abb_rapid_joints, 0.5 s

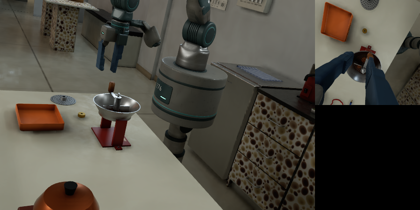R joints -20 30 104 0 46 -71, 536 186 245, 1 0 -100, -100 -3 -1, 37. Torso joints 266. Camera 1035 1235 580, -54 -77 -35, -84 49 22
MoveAbsJ [-20.4,29.9,103.8,-0.4,45.9,-71.3], vmax, fine, tool0;
g_MoveTo 37.0;
Set_torso [266.0];

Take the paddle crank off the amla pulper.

MoveAbsJ [-28.7,36.0,103.3,-0.1,40.3,-57.8], vmax, fine, tool0;
g_MoveTo 35.3;
